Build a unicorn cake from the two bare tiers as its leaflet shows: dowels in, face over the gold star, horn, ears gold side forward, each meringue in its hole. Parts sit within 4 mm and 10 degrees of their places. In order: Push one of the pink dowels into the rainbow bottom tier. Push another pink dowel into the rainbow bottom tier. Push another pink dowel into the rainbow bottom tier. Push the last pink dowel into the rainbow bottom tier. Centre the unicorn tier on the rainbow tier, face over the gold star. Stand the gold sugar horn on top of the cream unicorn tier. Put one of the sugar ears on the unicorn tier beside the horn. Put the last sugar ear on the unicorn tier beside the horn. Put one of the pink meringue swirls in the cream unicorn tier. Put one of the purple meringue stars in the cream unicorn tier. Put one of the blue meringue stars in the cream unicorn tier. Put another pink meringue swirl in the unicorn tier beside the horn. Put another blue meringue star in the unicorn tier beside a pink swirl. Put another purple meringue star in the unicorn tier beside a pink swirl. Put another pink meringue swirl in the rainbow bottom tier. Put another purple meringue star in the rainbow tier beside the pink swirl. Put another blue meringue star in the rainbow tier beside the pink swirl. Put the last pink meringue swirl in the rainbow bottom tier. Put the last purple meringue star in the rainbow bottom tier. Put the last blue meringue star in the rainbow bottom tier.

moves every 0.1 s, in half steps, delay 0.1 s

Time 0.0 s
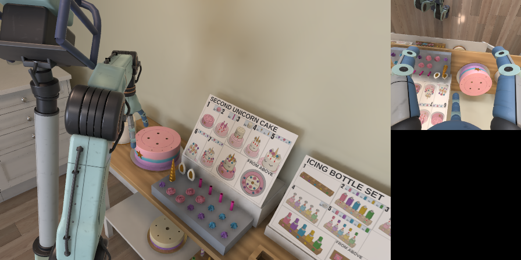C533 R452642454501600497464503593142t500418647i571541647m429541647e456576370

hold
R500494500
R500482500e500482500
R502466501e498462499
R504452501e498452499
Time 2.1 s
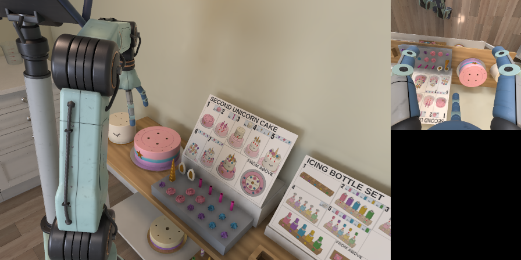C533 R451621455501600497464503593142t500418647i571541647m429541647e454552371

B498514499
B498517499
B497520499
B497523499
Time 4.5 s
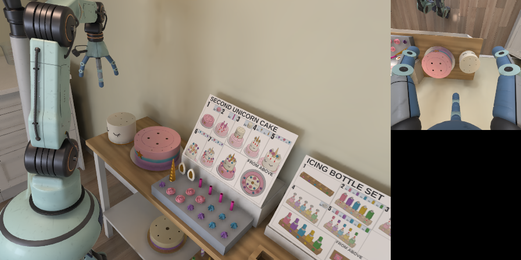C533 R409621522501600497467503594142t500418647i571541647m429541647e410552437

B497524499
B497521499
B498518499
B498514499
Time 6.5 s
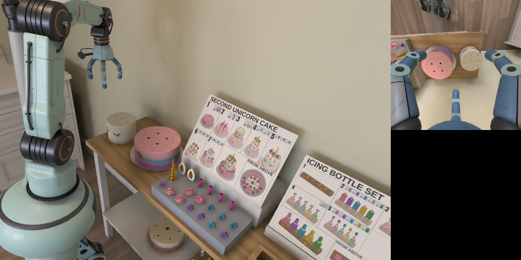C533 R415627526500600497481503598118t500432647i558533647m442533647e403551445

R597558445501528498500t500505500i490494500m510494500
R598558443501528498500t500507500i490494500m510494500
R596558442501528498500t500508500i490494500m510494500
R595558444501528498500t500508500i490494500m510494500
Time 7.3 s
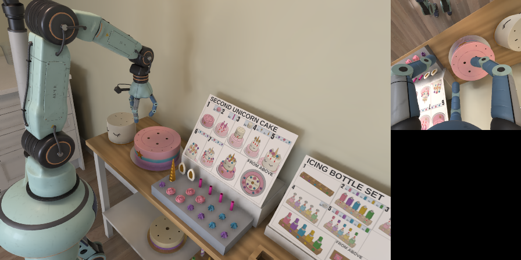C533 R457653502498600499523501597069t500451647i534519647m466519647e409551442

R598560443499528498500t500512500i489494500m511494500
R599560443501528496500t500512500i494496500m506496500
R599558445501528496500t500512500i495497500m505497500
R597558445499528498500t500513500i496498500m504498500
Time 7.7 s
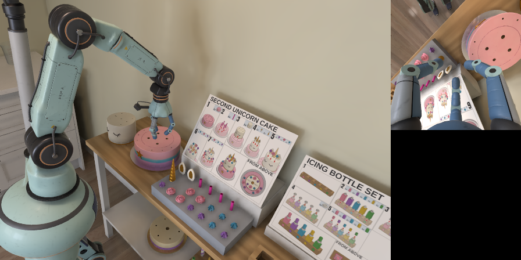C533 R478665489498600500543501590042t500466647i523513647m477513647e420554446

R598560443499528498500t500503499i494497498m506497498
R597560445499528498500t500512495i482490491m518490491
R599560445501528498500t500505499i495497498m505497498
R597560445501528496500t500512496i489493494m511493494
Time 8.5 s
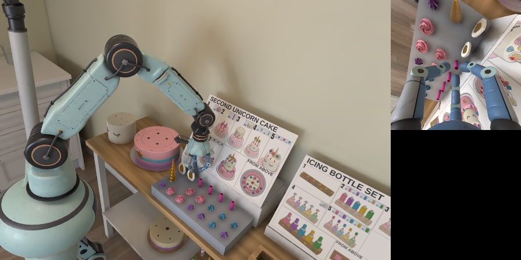C533 R518690466499600500575501566024t500479647i517510646m483510646e453572447

R514524494i502501500m498501500
R504508499499502498500
hold
hold
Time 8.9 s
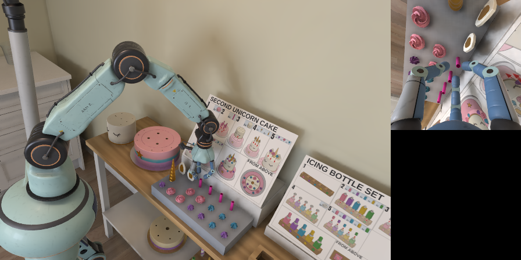C533 R521695464500600500577500564028t500478647i519511647m481511647e458576447

R505518504
R509536507t500504500i497498500m503498500
R507544506t500505498i496498498m504498498
R503536503t500503500i497498500m503498500
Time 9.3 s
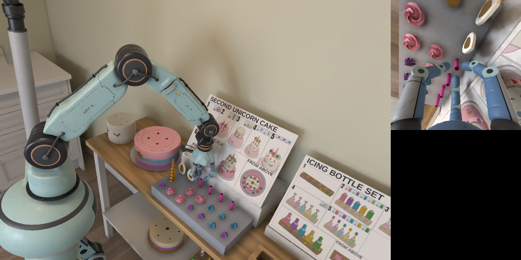C533 R522700465500600500577500564025t500480647i518510647m482510647e460578448

R499522502t500504498i495497498m505497498
Rt500500501i500500501m500500501
hold
Rt500503501i498499501m502499501
Rt500505500i496498500m504498500
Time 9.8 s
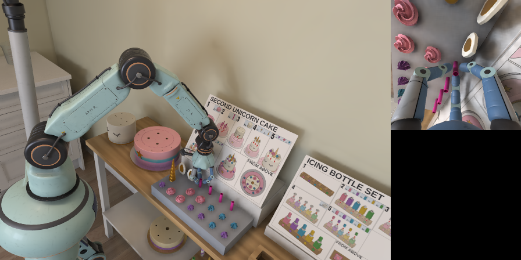C533 R522703465500600500577500564019t500482647i515509646m485509646e462581449

Rt500506500
Rt500505500i496498500m504498500
Rt500505500i496498500m504498500
Rt500501499i499500500m501500500
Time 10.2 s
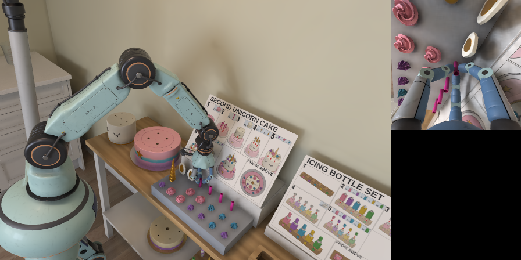C533 R522703465500600500577500564010t500488647i512507647m488507647e462581449

Rt500505497i495497497m505497497
Rt500509495i490494493m510494493
Rt500511494i487492491m514492491
Ri487493492m513492492
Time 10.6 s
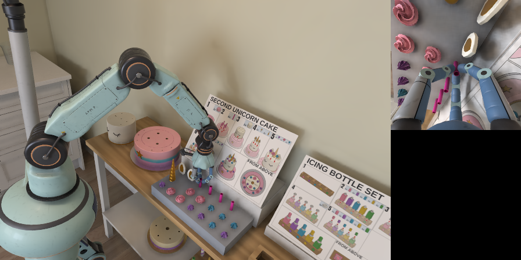C533 R522703465500600500577500564007t500490646i511506646m489506646e462581449

hold
hold
R500478500i488493493
R500454500
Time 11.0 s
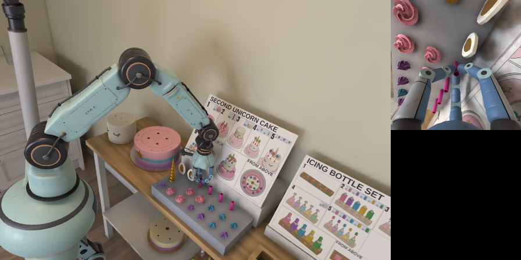C533 R522703465500600500577500564006t500490646i510506646m490506646e462581449

R500432500
R500422500
R496402505
R489392516500498500500
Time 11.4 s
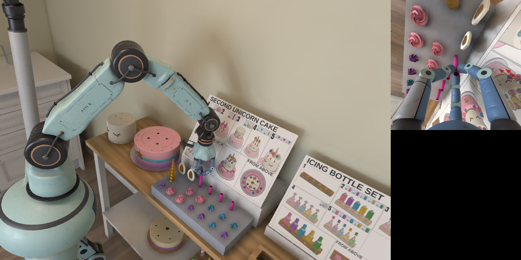C533 R522690465500600500577500564006t500490646i510506646m490506646e456575447

R471402544
R450430571
R439458591499498502500
R432480599
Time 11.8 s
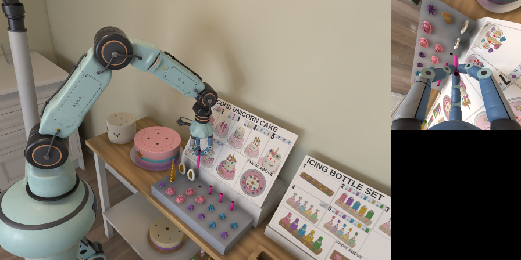C533 R516670474501600500576499565006t500490646i510506646m490506646e445566448

R430494600
R430500600500498500500
R430502600
R429502602502498501500
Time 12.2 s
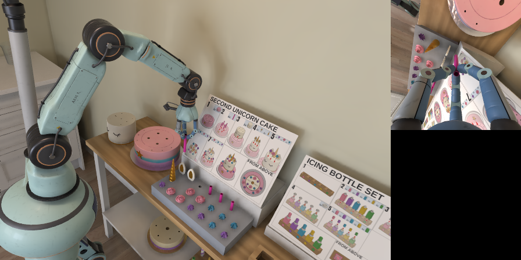C533 R501667496501600499575500566006t500490646i510506646m490506646e437563455

R429504602
R430504600501498502500
R430502600501496502500
R430502599
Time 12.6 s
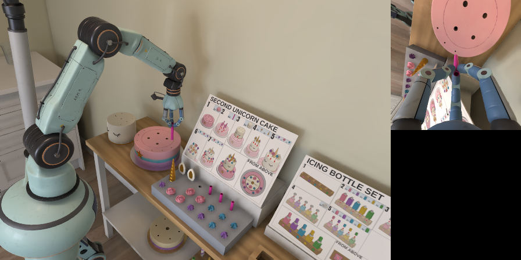C533 R485668518500600499575500567006t500490646i510506646m490506646e432564464

R433508595502498501500
R440516585
R459528557
R482536526
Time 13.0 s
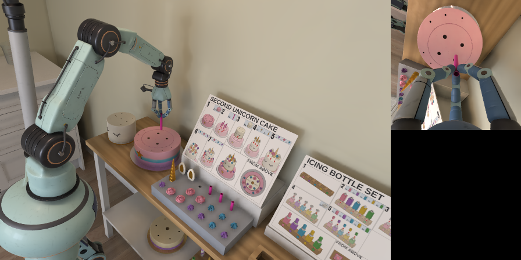C533 R471670539500600499573500568006t500490646i510506646m490506646e429568474

R496526507
hold
hold
hold
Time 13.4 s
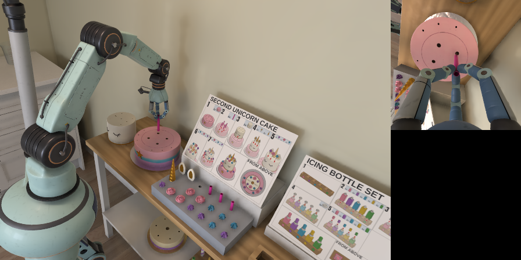C533 R469675542500600500573500568006t500490646i510506646m490506646e429571477

R499514504
R498528506
R498526506
R499514502
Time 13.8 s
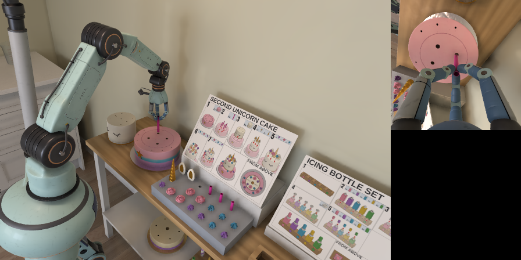C533 R468678543500600500573500568006t500490646i510506646m490506646e430572478

R498512499
R499512498
R500508500
hold
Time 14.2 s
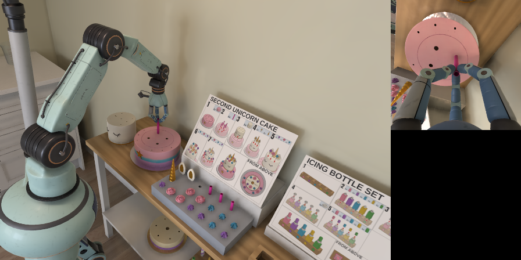C533 R468681543500600500573500568006t500490646i510506646m490506646e431573479

hold
hold
R501518498
R502540499
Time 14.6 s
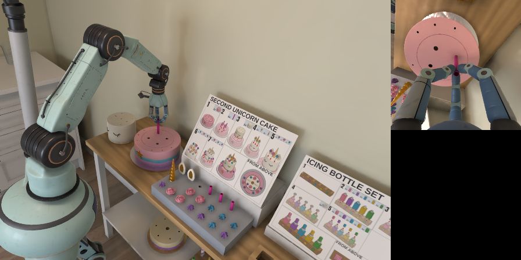C533 R468681543500600500573500568006t500490646i510506646m490506646e431573480

R502556501t500509496i487494493
R500564500
R500556500
R500540500t500507497i490495495m510494495
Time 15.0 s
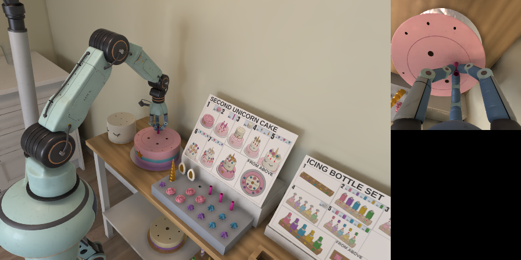C533 R469694543500600500573500568006t500490646i510506646m490506646e433578484

R501522498t500502499i497498499m503498499
Rt500499500i501500500m499500500
R500500500t500497500i503501500m497501500
Rt500495499i504502499m496502499
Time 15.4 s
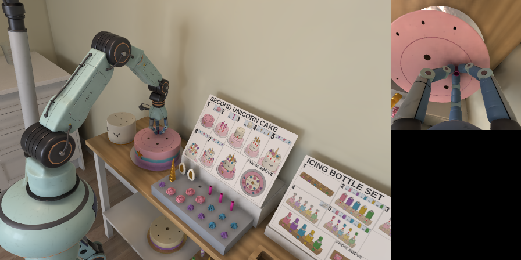C533 R469697543500600500573500568009t500489647i512507646m488507647e435580485

Rt500488500i509505500m492505500
Rt500490500i506504500m494504500
Rt500495501
Rt500499500
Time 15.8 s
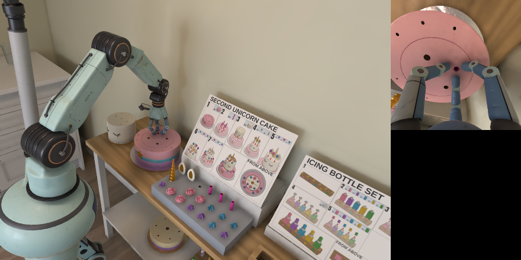C533 R469697543500600500573500568027t500478646i519511646m481511646e435580485

hold
Ri500500501
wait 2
R500478500
R504454495i501500500
R521438471
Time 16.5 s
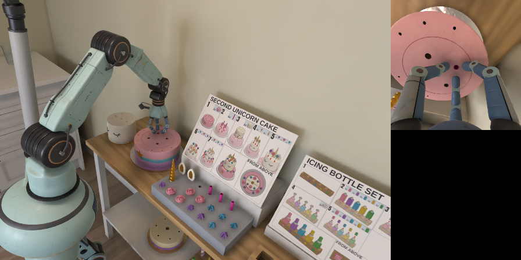C533 R469694543500600500573500568028t500478646i519511647m481511646e434579485

R542440441
R561464418
R571492404500502500500
R575506399
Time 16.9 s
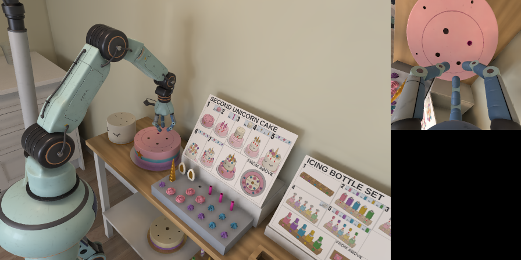C533 R479685529500600501573500568028t500478646i520511647m481511646e435572475

R575508397498502499500
R575510399
R575510397498502499500
R573510398
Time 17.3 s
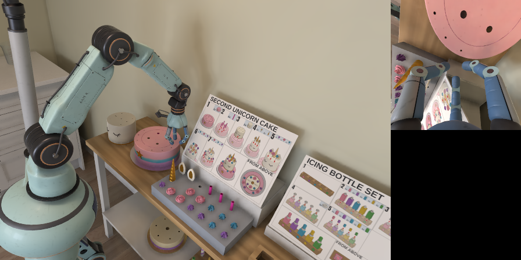C533 R495686507500600501574500567028t500478646i520511647m481511646e441570465

R573510398498502499500
R575510399
R575510399498502499500
R575510397
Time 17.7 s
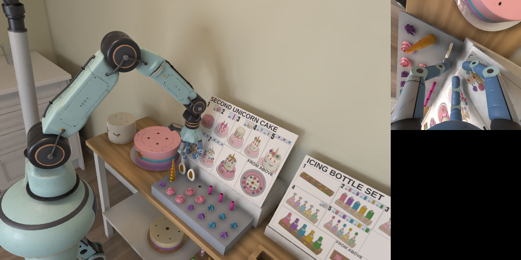C533 R511689484499600500575500566028t500478646i520511647m481511646e449572456

R575510399499502498500
R574510401
R566510409500502500500
R545516436
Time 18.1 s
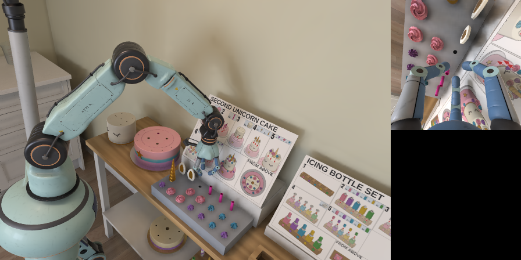C533 R527691462500600501576500565028t500478646i520511647m481511646e458576447

R527524464
R513518485
R503506497499500498500
hold
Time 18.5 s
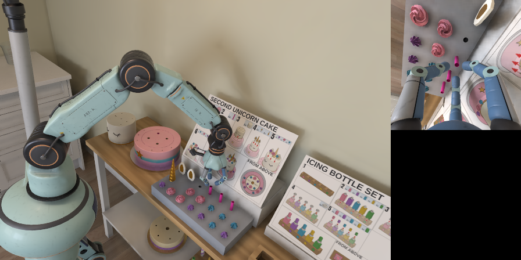C533 R532694455499600501576500565028t500478646i520511647m481511646e463581443

hold
R501520502t500503501i496498500m503498501
R503540505t500502499i496498498m503498499
R503544505t500503500i497498500m503498500
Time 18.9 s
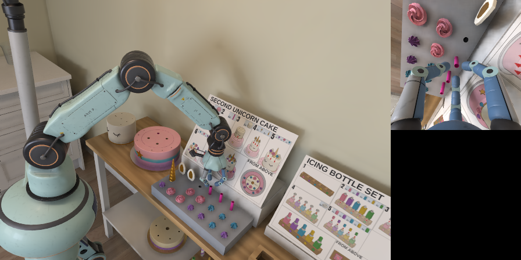C533 R532697455500600500576500565025t500479647i518510647m482511647e464581443

R501534502500502500500t500504498i495497498m504497498
R500522500t500499500i501501500m499500500
Rt500503499i496498498m504498498
Rt500498501i502501501m498501501
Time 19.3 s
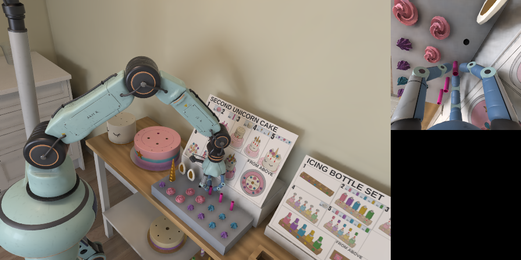C533 R532703456500600500577500564020t500482646i515509645m484509645e467586444

Rt500502499i497498499m503498499
Rt500502501i499499502m501499502
Rt500503501i498499501m502499501
Rt500503501i498499501m502499501
Rt500504500i496498500m504498500
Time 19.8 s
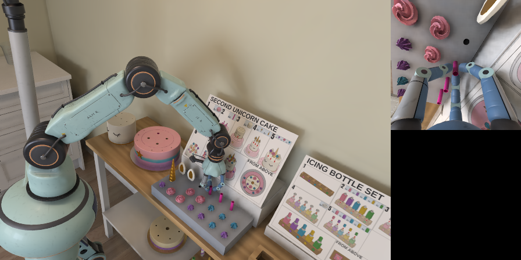C533 R533703456500600500577500564014t500485646i513508647m487507646e467586444

Rt500505500i496498500m504498500
Rt500505500i496498500m504498500
Rt500502499i497498498m503498498
Rt500505497i492495495m509495495
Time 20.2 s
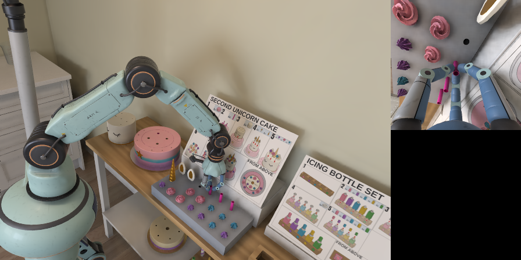C533 R533703456500600500577500564009t500488647i511506647m489506647e467586444

Rt500509494i487492491m513492491
Rt500510494m513492491
Ri487493492m513493492
hold
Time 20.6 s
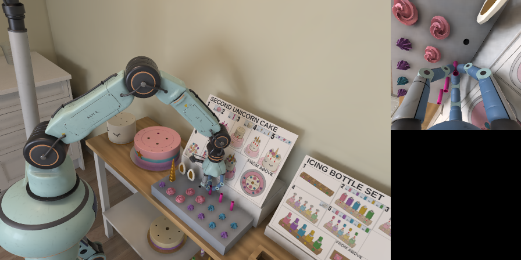C533 R533703456500600500577500564006t500489646i510505646m490505646e467586444

hold
R500476500
R500450500
R500428500
R497414503
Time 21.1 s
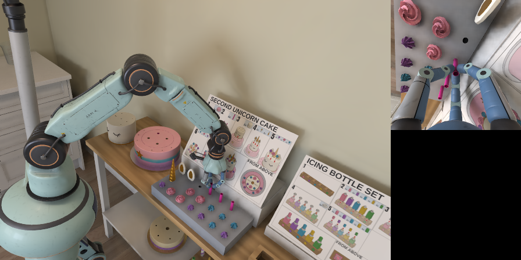C533 R533698456500600500577500564006t500489646i510505646m490505646e465583443

R485406523
R470406548
R449432575498498499500
R435458598
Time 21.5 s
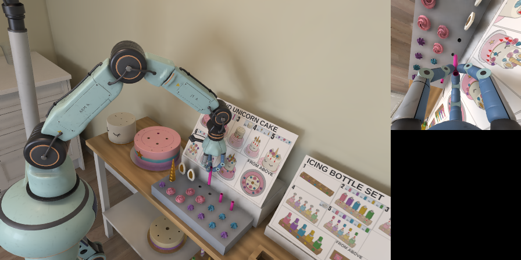C533 R529679461500600500577499564006t500489646i510505646m490505646e456573444

R428478606499498502500
R428488606501498502500
R428492606501498502500
R428492606502498501500
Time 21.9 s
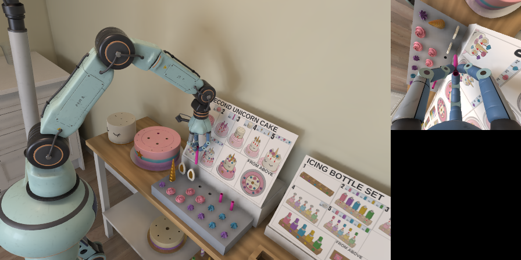C533 R514672483501600499576500565006t500489646i510505646m490505646e445567452

R425492608502498501500
R425492610501498502500
R428492606501498502500
R430494607502496501500
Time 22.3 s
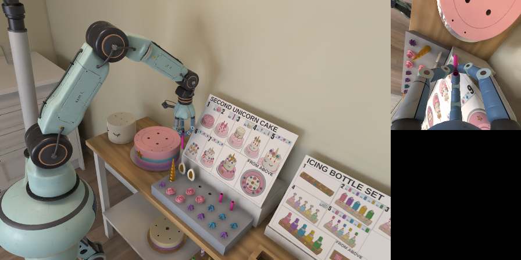C533 R498670506500600500575500566006t500489646i510505646m490505646e438566460

R431498603
R436504594
R457522563
R480534532
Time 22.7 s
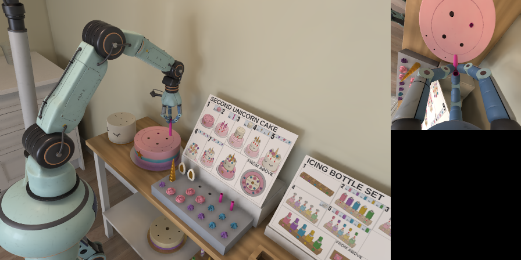C533 R483670528501600500574500568006t500489646i510505646m490505646e434568470

R495526509
hold
hold
hold
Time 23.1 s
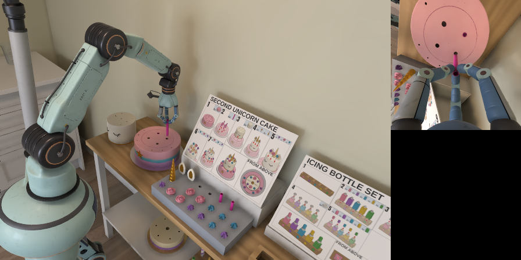C533 R481675533500600500574500568006t500489646i510505646m490505646e434570473

R499516502
R499528502
R499526502
R500514500
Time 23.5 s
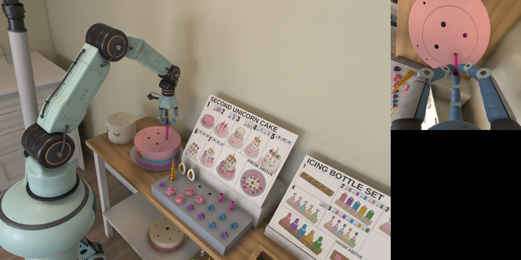C533 R481678533500600500574500568006t500489646i510505646m490505646e435571474

R499512498
R500512500
Ri487494493m512492493
R500502500
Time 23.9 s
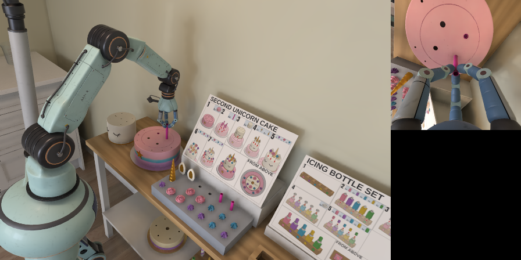C533 R480681533500600500574500568006t500489646i510505646m490505646e436572475

hold
hold
R500518500
R500538500
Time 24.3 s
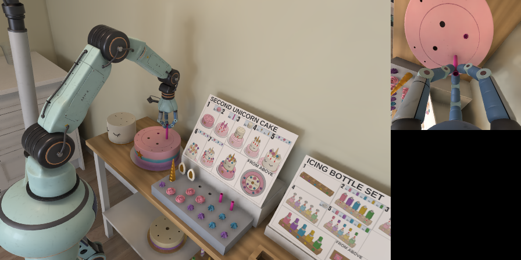C533 R480681533500600500574500568006t500489646i510506646m490505646e436572475

R501558498
R501564498
R500556500
R500538500t500507497i490495495m510495495
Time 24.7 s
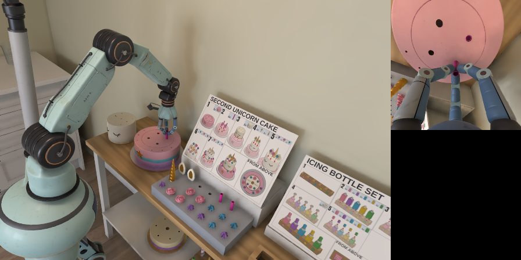C533 R481692533500600500574500568006t500489646i510506646m490505646e439577478

R500520500t500502499i497498498m503498498
Rt500499500i501500500m499500500
Rt500497500i503502500m497501500
Rt500495500i504503500m496502500
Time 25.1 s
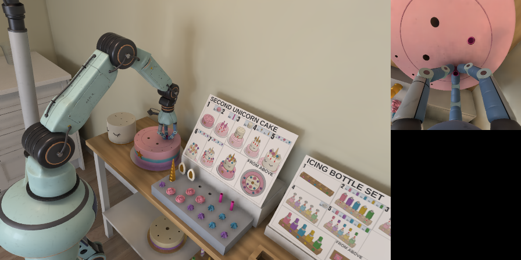C533 R481697533500600500574500568009t500487646i511506646m489506646e440579480

Rt500491500i508505500m492505500
Rt500493500m494504500
Ri504502500
hold
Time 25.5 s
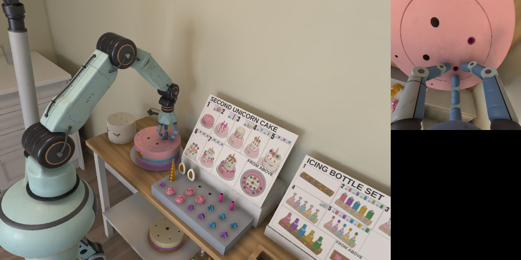C533 R481697533500600500574500568025t500479646i517510646m482510646e440579480

hold
R500476500i501501500m499501500
R503450497
R513422483
